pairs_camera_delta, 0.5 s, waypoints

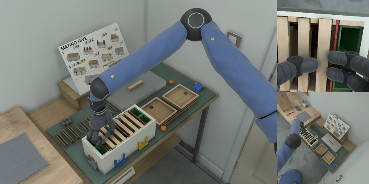R -163 224 1313, 4 77 64, -73 46 -51, 13, tips 0 -19 159, 15 16 160, -15 16 160. Base. Camera 1189, -1 -75 -66

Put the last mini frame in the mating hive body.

position x=+1 y=+4 z=+3 rotation rx=+1.5 ry=-1.0 rz=+1.2 grip=-13 thumb thumb_x=+0 thumb_y=+5 thumb_z=-3 index index_x=+0 index_y=-5 index_z=-3 middle middle_x=+0 middle_y=-3 middle_z=-2 | base forward=+0 left=+0 turn_left=+0.0
